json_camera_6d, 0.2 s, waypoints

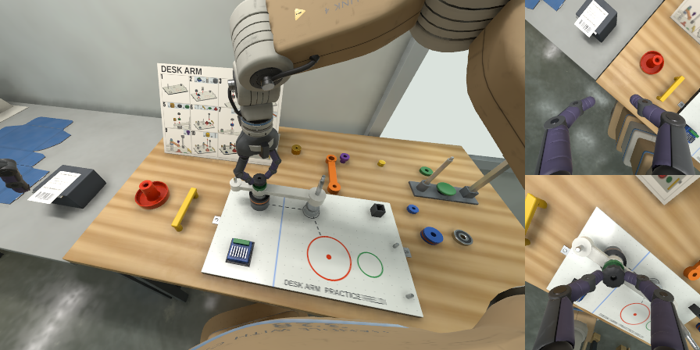R -10 6 486, 0 65 76, 91 -32 28, 28, tips 0 -21 145, 0 24 146. L -419 32 296, -16 44 88, 84 -41 36, 52, tips 0 34 146, 0 -34 146. Base. Head -13 49. Camera 1322, 0 -66 -75
{"right": {"position": [-0.010, 0.006, 0.486], "rotation": [-0.424, -0.685, 0.593, 0.906, -0.322, 0.276], "gripper": 0.028, "thumb": [0.000, -0.021, 0.145], "index": [0.000, 0.024, 0.146]}, "left": {"position": [-0.419, 0.032, 0.296], "rotation": [-0.520, -0.799, 0.301, 0.839, -0.412, 0.357], "gripper": 0.052, "thumb": [0.000, 0.034, 0.146], "index": [0.000, -0.034, 0.146]}, "base": [0.000, 0.000, 0.000], "head": [-0.222, 0.849]}

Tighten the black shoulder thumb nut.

{"right": {"position": [-0.010, 0.007, 0.486], "rotation": [0.094, -0.751, 0.653, 0.996, 0.067, -0.066], "gripper": 0.013, "thumb": [0.000, 0.004, 0.133], "index": [0.000, -0.016, 0.126]}, "left": {"position": [-0.419, 0.032, 0.295], "rotation": [-0.523, -0.796, 0.304, 0.837, -0.414, 0.358], "gripper": 0.052, "thumb": [0.000, 0.035, 0.146], "index": [0.000, -0.034, 0.146]}, "base": [0.000, 0.000, 0.000], "head": [-0.214, 0.847]}
